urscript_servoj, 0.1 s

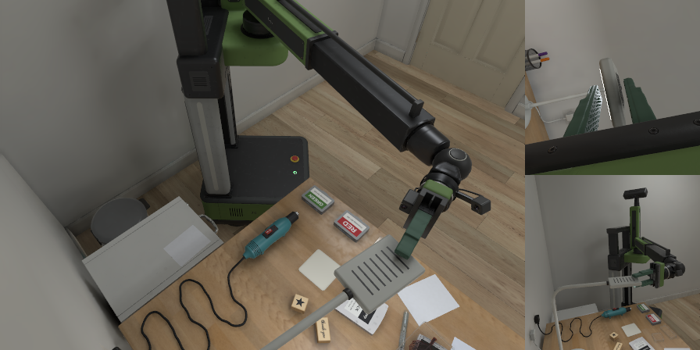R joints 61 373 -90 -64 0, 340 -991 1161, -57 -82 0, -1 0 100, 33. Torso joints 662. Camera 130 -1296 1736, -5 64 -77, 100 5 -3
servoj([1.0617, 0.373, -1.5668, -1.1099, 0.0048])
rq_move(179)
set_torso([0.662])

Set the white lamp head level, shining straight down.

servoj([1.0621, 0.370, -1.5679, -1.1006, 0.0054])
